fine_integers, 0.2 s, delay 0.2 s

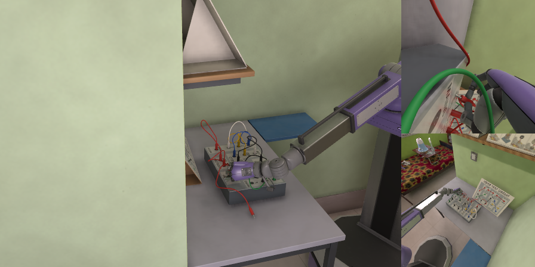R 815 -242 895, -13 -90 -42, 98 -17 7, 0, tips 16 37 105, 23 55 103, 7 32 70, -8 29 64, -17 31 56. Base. Camera 1866 964 1928, -53 -71 -47, -80 60 0
81489,-24208,89490,16863,13515,-10137,0,1591,3722,10498,2294,5537,10260,699,3233,6976,-759,2851,6376,-1721,3091,5634,0,0,0

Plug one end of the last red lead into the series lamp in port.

81234,-23292,89402,16860,13517,-10140,19,1871,4918,9707,2141,4501,9619,693,3230,7025,-785,2897,6323,-1594,3106,5707,0,-1,0
